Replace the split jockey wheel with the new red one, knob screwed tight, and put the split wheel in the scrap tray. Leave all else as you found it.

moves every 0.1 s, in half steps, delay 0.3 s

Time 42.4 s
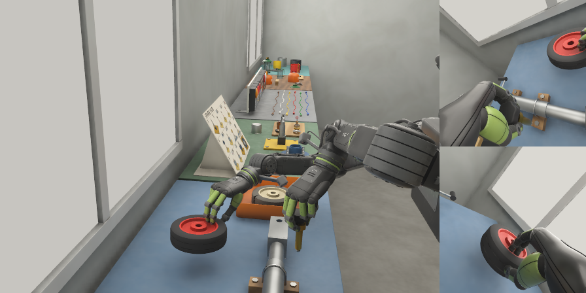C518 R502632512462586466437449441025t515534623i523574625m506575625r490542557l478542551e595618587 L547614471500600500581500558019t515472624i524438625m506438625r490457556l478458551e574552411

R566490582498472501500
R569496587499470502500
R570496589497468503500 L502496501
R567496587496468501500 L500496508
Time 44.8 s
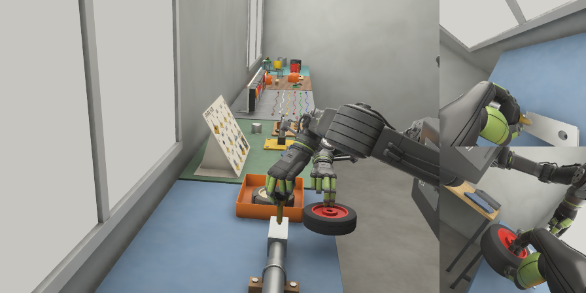C518 R582640543491585449486448416025t515534623i523574625m506575625r490543556l478542551e652616624 L541616508500600500581500558019t515472624i524438625m506438625r490457556l478458551e567553448

R488502501
R494496500
hold
R501494498496500501500
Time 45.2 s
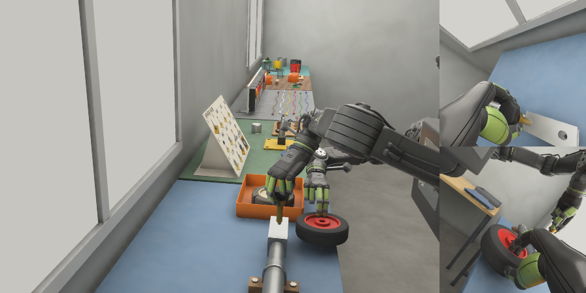C518 R578646544491585449486448416025t515534623i523574625m506575625r490543556l478542551e649620622 L541616508500600500581500558019t515472624i524438625m506438625r490457556l478458551e567553448

hold
hold
hold
hold
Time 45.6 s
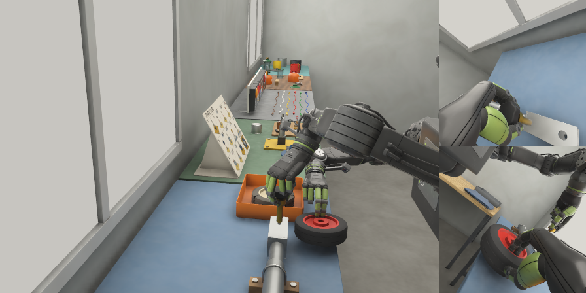C518 R577646544491585448486447416025t515534623i523574625m506575625r490543556l478542551e649621621 L541616508500600500581500558019t515472624i524438625m506438625r490457556l478458551e567553448

hold
L503496495
R501494496
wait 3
R499494498500500500500
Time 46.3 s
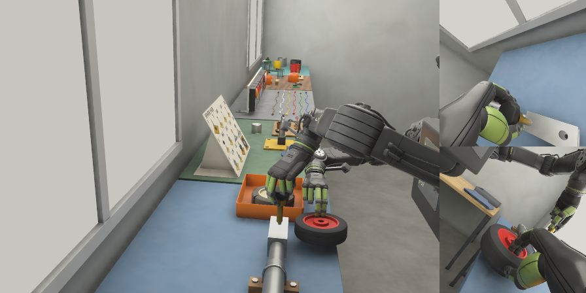C518 R577646544491585448486447416025t515534623i523574625m506575625r490543556l478542551e649621621 L541616508500600500581500558019t515472624i524438625m506438625r490457556l478458551e567552447

R495494497502500501500
R486494495507500502500 L501498498
R478494496509500502500
R472492497e467500494
R467492501502500499500
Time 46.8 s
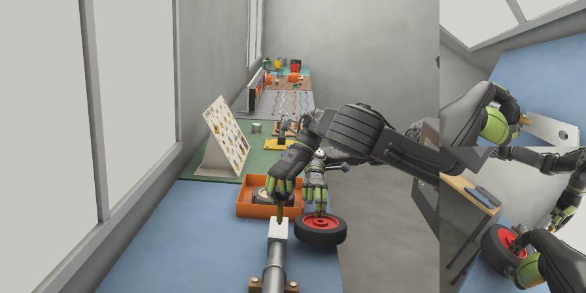C518 R576646544491586450487449415025t515534623i523574625m506575625r490543556l478542551e647621621 L541616508500600500581500558019t515472624i524438625m506438625r490457556l478458551e567553447

R460494505
R456494508
R458494507
R462494504
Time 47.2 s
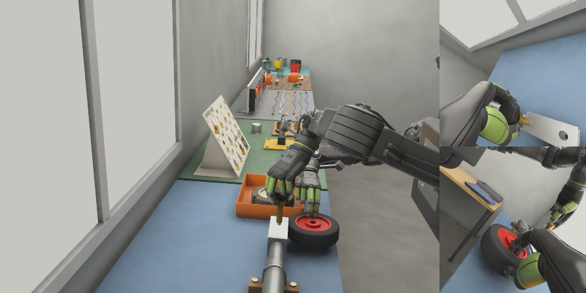C518 R569645544491589455487454412025t514534623i523574625m506575625r490543556l478542551e639622619 L541616508500600500581500558019t515472624i524438625m506438625r490457556l478458551e567553447

R469494502
R480494501
R490496501
R494496500
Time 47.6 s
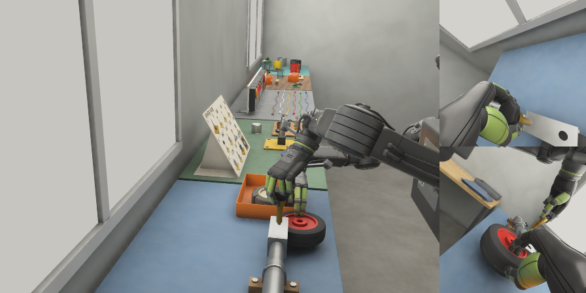C518 R559645546491589455487454412025t514534623i523574625m506575625r490543556l478542551e632623616 L541616508500600500581500558019t515472624i524438625m506438625r490457556l478458551e567553447

hold
hold
hold
R496494499 L504498505
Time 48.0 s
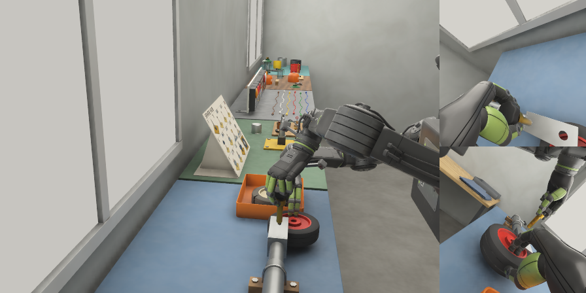C518 R557646546491589455487454412025t514534623i523574625m506575625r490543556l478542551e631624615 L541616508500600500581500558019t515472624i524438625m506438625r490457556l478458551e567553447

R490494501t507536482m499479492 L505498517
R482494503 L507500533
R474494505 L510502545
R472494503 L511506549
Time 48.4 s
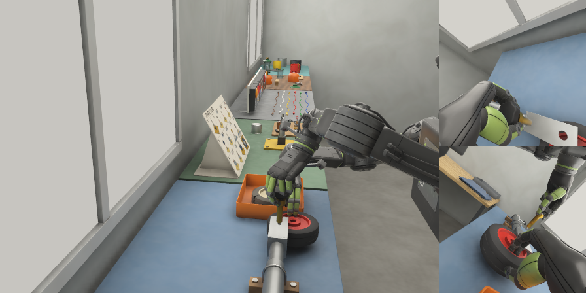C518 R556646546491589455487454412025t514534623i523574625m506575625r490543556l478542551e629624614 L541616509500600500581500558019t515472624i524438625m506438625r490457556l478458551e567553449

R473494501 L511508547
R478494496 L508510537
R485494492 L507512525e495532526
R492494486 L506510513e490536515
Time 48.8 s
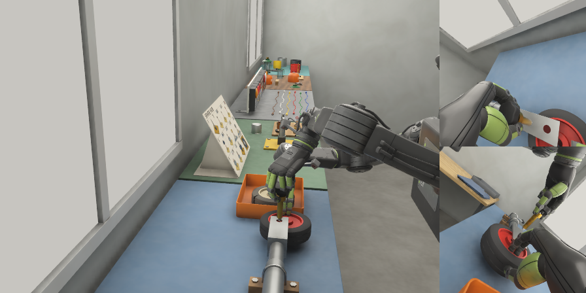C518 R550646547491589455487454412025t515534624i523574625m506575625r490543556l478542551e624624612 L542618519500600500581500558019t515472624i524438625m506438625r490457556l478458551e567555460

R497494482 L504506505e492526508
R501494481 L502500499
R501494481
R500494485
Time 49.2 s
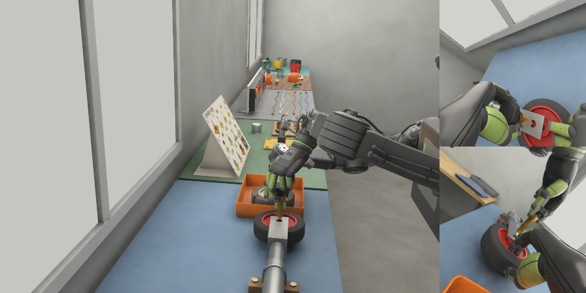C518 R547646545491589455487454412025t515534624i523574625m506574625r490543556l478542551e622624610 L543621524500600500581500558019t515472624i524438625m506438625r490457556l478458551e566561464

R501494489
R500496494
hold
hold
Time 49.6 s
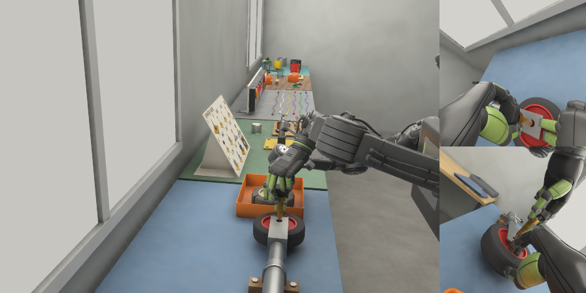C518 R547646542491589455487454412025t516534624i523574625m506574625r490543556l478542551e621625609 L543621525500600500581500558019t515472624i524438625m506438625r490457556l478458551e566561464

hold
Rt504536482m499481492 L501500498
L502502499498500501500e497516505
L504504499e496524507
L504506499498500501500e496522507
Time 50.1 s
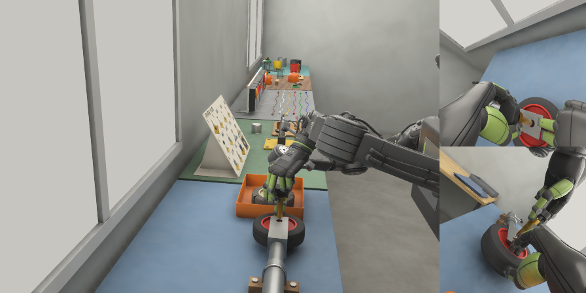C518 R547646542491589455487454412025t515534624i523574625m506574625r490543556l478542551e621625609 L543621524500600500581500558019t515472624i524438625m506438625r490457556l478458551e566561464

L501510498
L501510498
L503512497
R503494497 L503510497
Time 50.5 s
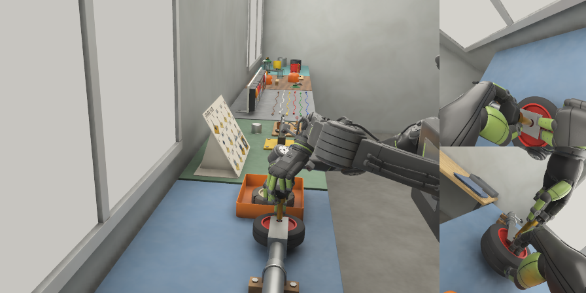C518 R547646542491589455487454412025t515534624i523574625m506574625r490543556l478542551e621625609 L543623525500600498581501558019t515472624i524438625m506438625r490457556l478458551e565566464

L503512497
L501512498
L502510499
L502506499
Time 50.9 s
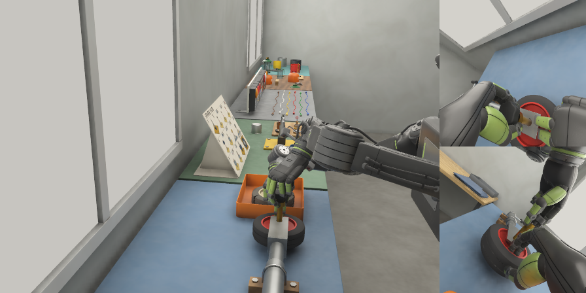C518 R547646542491589455487454412025t515534624i523574625m506574625r490543556l478542551e621625609 L543626525500600498581501558019t515472624i524438625m506438625r490457556l478458551e565567465

L503502497
hold
hold
L501496498
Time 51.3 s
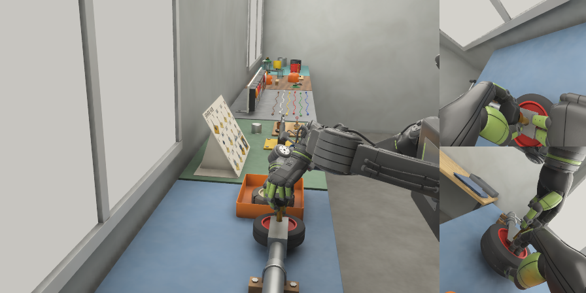C518 R547646542491589455487454412025t515534624i523574625m506574625r490543556l478542551e621625609 L543629525500600498581501558019t515472624i524438625m506438625r490457556l478458551e564569465

R501496498501500502500t503528487i499485496m499485494
Rt501510497i500495499m500495498
Rt500499500i500501500m500501500 L501498498e498512501
Rt500497500i500503500m500503500 Le499512502
Rt500496500i500504500m500504500 L501498498
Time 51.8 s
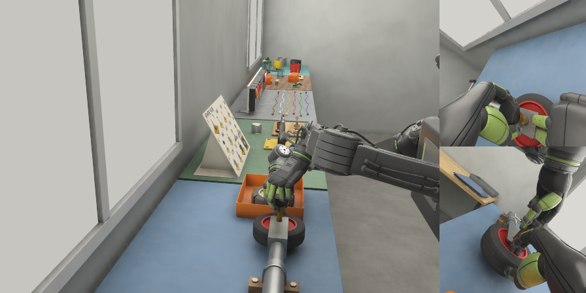C518 R547646542491589456487455412026t515533623i523574625m506575625r490543556l478542551e621625609 L543629525500600498581501558019t515472624i524438625m506438625r490457556l478458551e564569465

hold
Rt500497500m500501500
R501498498t500492500i500498500m500497500r500500503l500499501 L503500497e499508502
R501494498t500492500i500495500m500494500r500498506l501498505 L503502497e497518503
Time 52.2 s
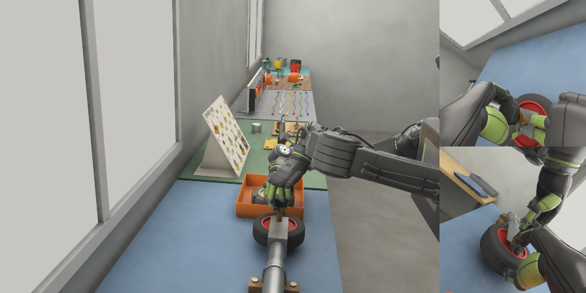C518 R547645542490589455487454412033t515530624i523578625m507578625r490543556l478542551e621625609 L543629525500600498581501558019t515472624i524438625m506438625r490457556l478458551e564570465

R504488499r500499504l500498504 L501502498
R504480501r500498505 L501502498
R505468509l500500502 L501502498
R505458519t501492500i500506500m500507500r500498503 L501502498
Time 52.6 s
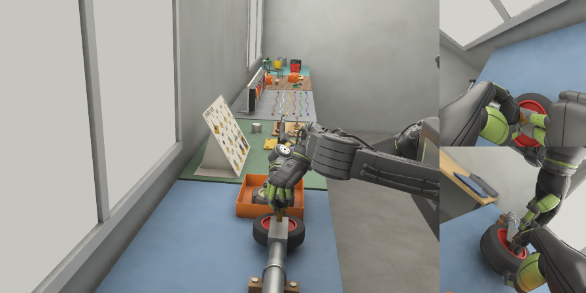C518 R547645542490589455487454412039t514522624i523576625m507576625r490542560l478540554e621625609 L543630525500600498581501558019t515472624i524438625m506438625r490457556l478458551e564572465

R510462543t501489500i500510500m500511500r500500502 L501500498
R514474569r500500502l501500502e522476527 L501502498
R517480587500502500500i500505500e531474531 L503506497
R517484595499504498500l500500502e532478527 L504510499
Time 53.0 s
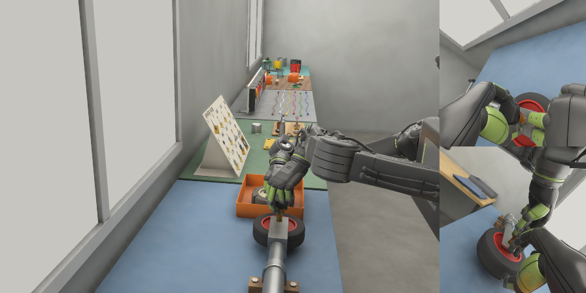C518 R547638545490589455487454412045t515517624i523577625m507577625r490540564l478539556e622621612 L543631525500600498581501558019t515472624i524438625m506438625r490457556l478458551e564573465

R514486598501510498500l500500502e532478525 L501514498
R510486599503514497500e532476525 L501518498
R508484599503518497500e531474523 L501518498
R508484599503520497500 L503516497
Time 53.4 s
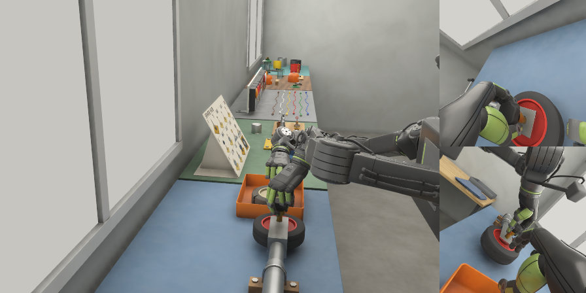C518 R550634568489589455483454413059t515510624i523584625m507584625r490540566l478539559e629616618 L543634525500600498581501558019t515472624i524438625m506438625r490457556l478458551e563575465

R508486597504520499500 L503510497
R508486589504520499500 L501506498t501482495i498510497m500508497e499518504
R506488567501514498500 Lt500494499i499504499m500503499
R503492541501508498500 Lt500501500i500499500m500499500
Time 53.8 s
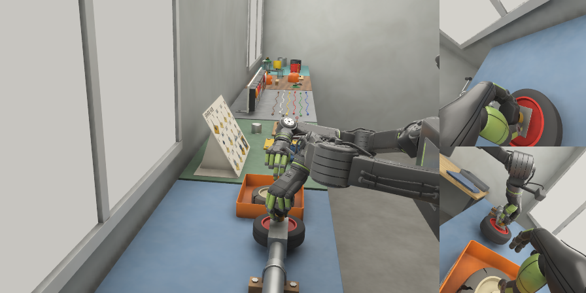C518 R552632588485590459471456415059t515510624i523584625m507584625r490540566l479539560e636611623 L543637525500600498581501558019t515472624i524439625m506438625r490457556l478458551e563577465

R500496516502504499500 Lt501503500i500497500m500497500
R501496504 Lt501505500i500495500m500496500
L503496497t501516500i500483500m500483499r500501504l500502504
L503486497t501519500i500482499m500481499r500501503l500501503
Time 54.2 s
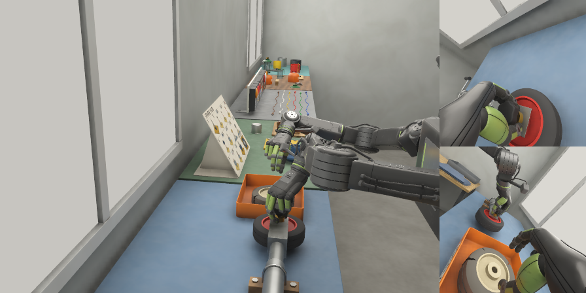C518 R552630601483590461463457418059t515510624i523584625m507584625r490540566l479539560e637609624 L543638525500600499581501558021t514473624i524437625m506436626r490457556l478458551e563578465

L503474497t501513501i500489500m500488500r500502507l501502506
L503468497502500499500t500502500m501498500r500501504l501500503
L503472497t500497501l500500503
L501480498502500499500t500496500i500501500r500500502l500500502
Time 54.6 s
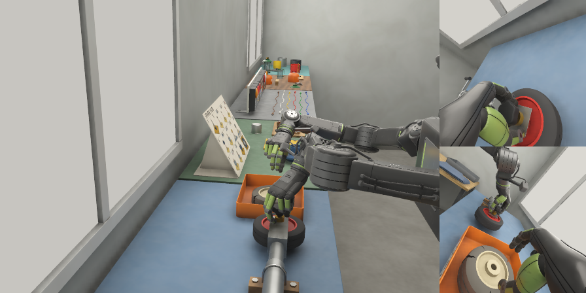C518 R552630601482591461463458417059t515510624i523584625m507584625r490540566l479539560e637609624 L543635525500600498581501558056t515490624i524419625m506418625r490459560l478460554e563577464

L502488499m500501500r500500502
Lr500500502
Lr500500502l501500501
hold
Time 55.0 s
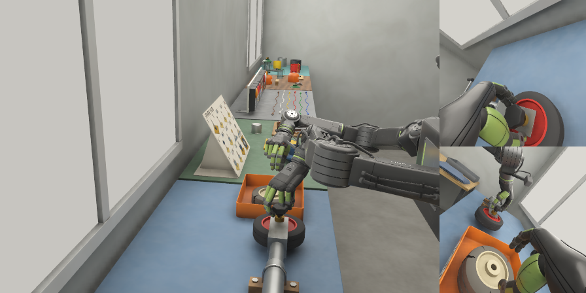C518 R552630601482591461463458417059t515510624i523584625m507584625r490540566l479539560e637609624 L544631525500600500581500558052t515487624i524420625m507419625r490459563l478460558e563575464

hold
L493498489l500501501e499494498
L487498481e499484488
L493496465e497476474
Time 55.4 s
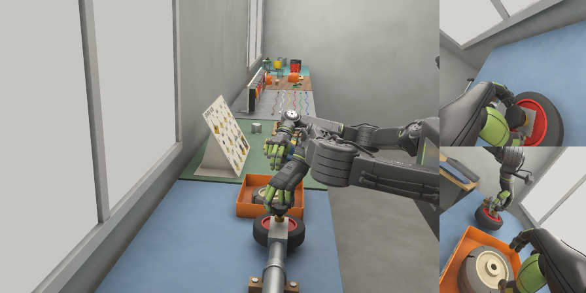C518 R552630601482591461463458417059t515510624i523584625m507584625r490540566l479539560e637609624 L544631525500600500581500558051t515486624i524420625m506420625r490459565l479460559e563575464

L499498451e498466461
L484498450e498470463
L462498460t499494500e498482471
L451498486t501492500
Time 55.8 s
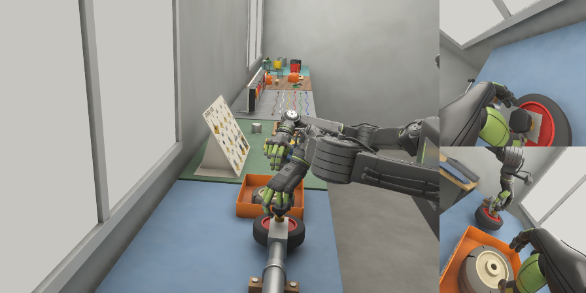C518 R552630602482591461463457417059t515510624i523584625m507584625r490540566l479539560e637609624 L542631519500600500582500558056t516491624i524420625m506420625r490459566l478461560e562570458

L449498512t504492500
L467498538t507494500
L490498555t509499501e508518552
L520500552t508504501e507526548
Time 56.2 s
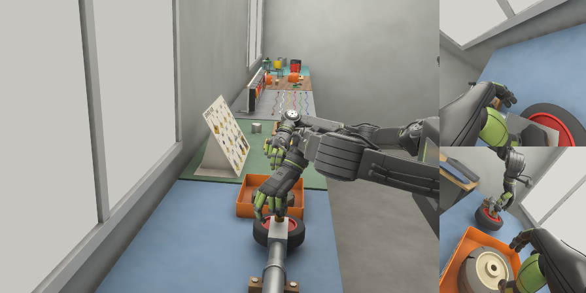C518 R552630601482591462463458417059t515510624i523584625m507584625r490540566l479539560e637609624 L533631515501600500582500558048t509483624i524420625m506420625r490459566l478461560e562568455

L543500536t505508501e505522534
L554500508t500510501e503504510
L553498481t497509500e500488492
L534498458t495507500e497478474
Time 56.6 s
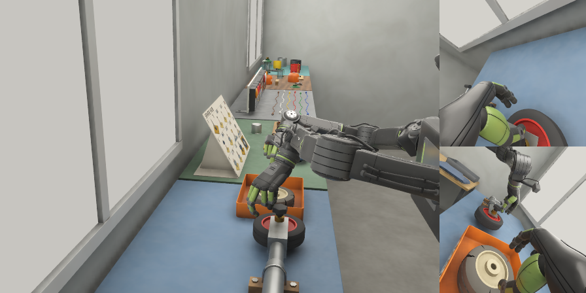C518 R552630602482591461463457418059t515510624i523584625m507584625r490540566l479539560e637609624 L535631525501600500581500558044t521479624i524420625m506420625r490459566l478461560e563572464

L512500445t493503500e495478458
L484500448t492499500
L463498462t494495500
L451498486t497492500
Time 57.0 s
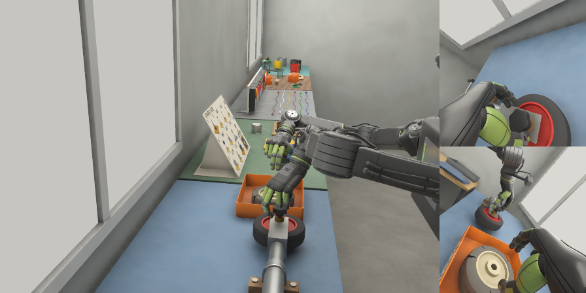C518 R552630601482591461463458417059t515510624i523584625m507584625r490540566l479539560e637609624 L542631519500600500582500558058t519493624i524420625m506420625r490459566l478461560e563568458

L450498514t501491500
L465498539t506491500
L487500553t510496501
L519500553t510503501e507526548
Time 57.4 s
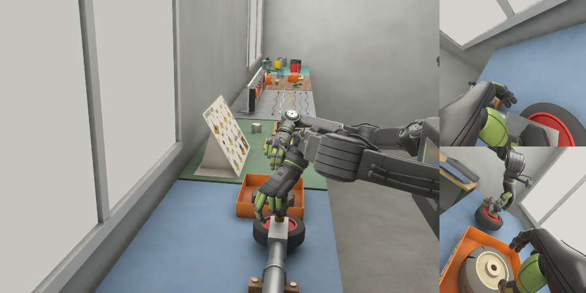C518 R552630601482591462463458417059t515510624i523584625m507584625r490540566l479539560e637609624 L533631515501600500582500558051t506487623i524420625m506420625r490459566l478461560e562569455

L543500538t507509501e505524532
L556502510t502511501e501510512
L553500481t498511501e500488492
L536498457t496508501e498472471
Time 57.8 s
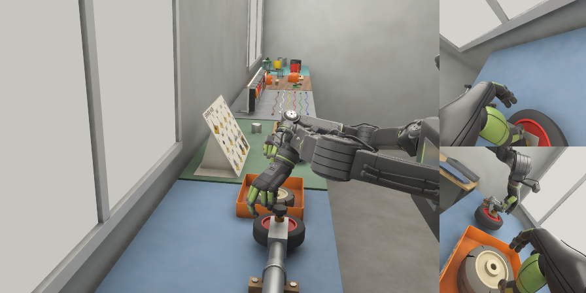C518 R552630602482590461463457418059t515510624i523584625m507584625r490540566l479539560e637609624 L536631526501600500581500558045t521480624i524420625m506420625r490459566l479461560e563572464

L512498445t493504500
L484498448t493499500
L461500463t494495500
L449500489t497492500
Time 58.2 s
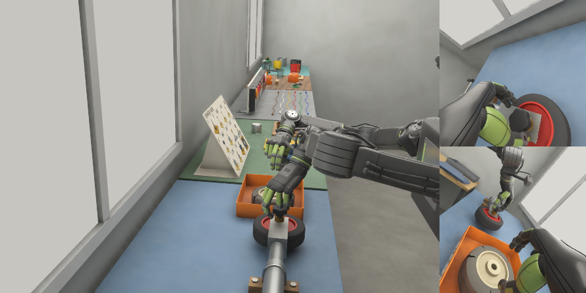C518 R552630601482591461463458417059t515510624i523584625m507584625r490540566l479539560e637609624 L542631517500600500581500558059t517494625i524420625m506420625r490459566l478461560e563568458

L450498514t501491500
L467498538t507491500
L487500553t510496501
L519500553t511503501e507524548
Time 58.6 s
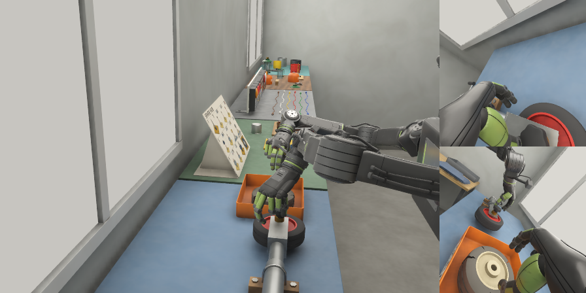C518 R552630601482591462463458417059t515510624i523584625m507584625r490540566l479539560e637609624 L533631515501600500582500558051t505487624i524420625m506420625r490459566l478461560e562569455

L543502538t508509501
L556502510t503511501
L553500481t498511500e500488492
L534498458t495508500e498472471
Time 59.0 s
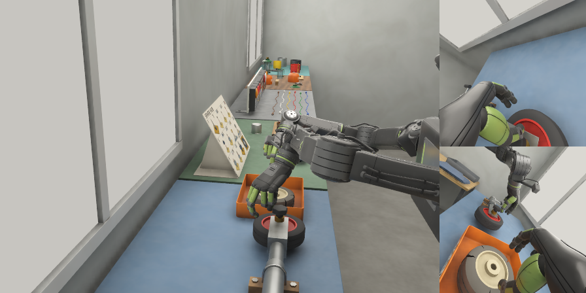C518 R552630602482590461463457418059t515510624i523584625m507584625r490540566l479539560e637609624 L536632525501600500581500558045t521480624i524420625m506420625r490459566l479461560e563573464

L513498447t493504500e496476462
L484498450t492499500e493492460
L461498463t494495500
L449500487t497492500
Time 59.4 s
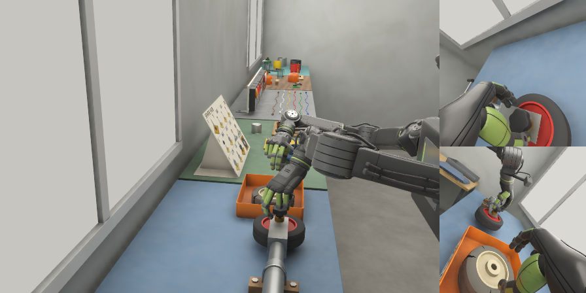C518 R552630601482591461463458417059t515510624i523584625m507584625r490540566l479539560e637609624 L542632519500600500581500558058t519494624i524420625m506420625r490459566l479461560e563569458

L450498514t501491500
L465498539t506491501
L488498555t510496501
L519500553t510502501e507526548
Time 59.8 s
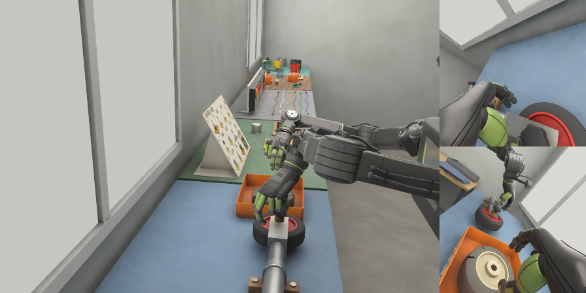C518 R552630601482591462463458417059t515510624i523584625m507584625r490540566l479539560e637609624 L532632515501600500581500558049t506484623i524420625m506420625r490459566l478461560e562569455

L544502540t508509501e503534534
L555502510t503512501e499524513
L554500485t498512501
L540498487t495509501
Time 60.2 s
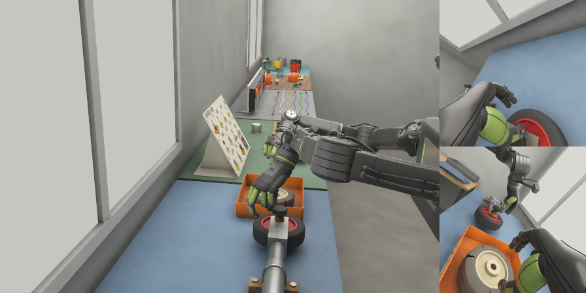C518 R552630602482591461463457417059t515510624i523584625m507584625r490540566l479539560e637609624 L535632525501600500581500558042t520477624i524420625m506420625r490459566l479461560e563574464

L527498501t493504500
Lt495500500
Lt498497499
Lt499496500
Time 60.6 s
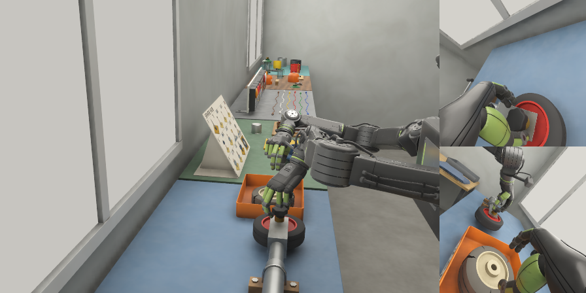C518 R552630601482591462463458417059t515510624i523584625m507584625r490540566l479539560e637609624 L543632524500600500581500558055t517490625i524420625m506420625r490459566l479461560e563575463

hold
L503498497t500494500i500506500m500506500
Lt500488500i500512500m500512500
L502500499t500492500i500508500m500508500
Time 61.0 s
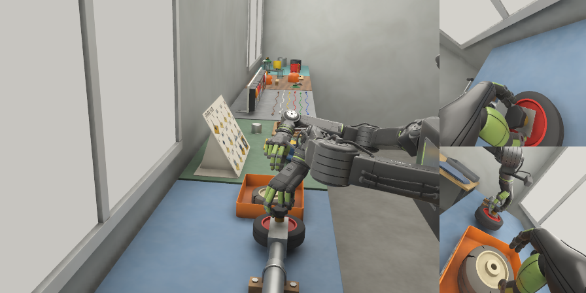C518 R552630601482591461463458417059t515510624i523584625m507584625r490540566l479539560e637609624 L544632525500600500581500558051t515486625i524420625m506420625r490459566l478461560e563575464

Lt501490498m500503499r500500499l500500499
L502500499500502500500t502477493i499508497m499509496r500500497l501500498
L502500499500504500500t504463486i498516495m499517493l501500497
L501498498501508502500t505462484i498518494m499519492r500500497
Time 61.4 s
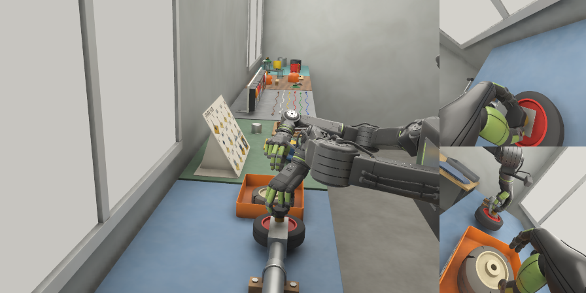C518 R552630601482591461463458417059t515510624i523584625m507584625r490540566l479539560e637609624 L544632525500600500581500558037t515479625i524428625m506426625r490459566l478461560e563575464

L499498498502512501500t505460483i497522494m500522492r500500497l501499497e500484494
L499498498502520499500i497523493m500522492e501472489
L499496498500538500500m501521493r500500497l501499498
L499498498500556500500t505463485i498521494m501520493l500500498
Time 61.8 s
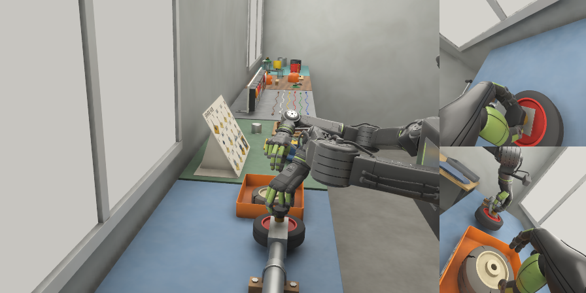C518 R552630601482591461463458417059t515510624i523584625m507584625r490540566l479539560e637609624 L544632525500600500586500552032t515475624i524429625m505428624r490460561l479461556e563574463

L499498498500580500500t504466487i498518495m501517494r500499497l500500498
L502498499500600500500t505463485i497519494m500519493l500500498
L502498499500610500500t506460483i497521494m500520493r500499498l500499498
L502498499502610499500m500521492
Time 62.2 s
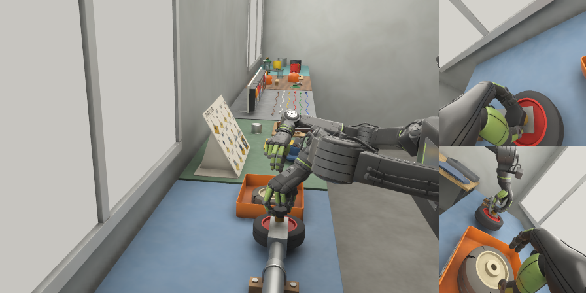C518 R552630601482591461463458417059t515510624i523584625m507584625r490540566l479539560e637609624 L544632525500600500599500515032t514476624i525430625m506428624r490459559l479460553e562570453

L502498501502602499500t505463485i497519494m500519493r499499498e503510420
L504498501500594500500t504467488i497517495m500517495l500499499e507496442
L504498501501586502500t504463485i497519494m500518493r499499499
L504498501502580501500t505459482i497522493m500521492r500499499
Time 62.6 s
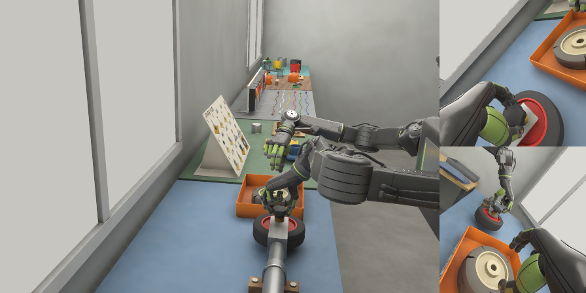C518 R552630601482591461463458417059t515510624i523584625m507584625r490540566l479539560e637609624 L543632524501600499580499440032t515476624i525430625m506428624r490458557l479459552e561573433

L504498501502574499500
L506498500500572500500m500520492r500499500
L507498502500568500500t501459482
L509498502499564498500
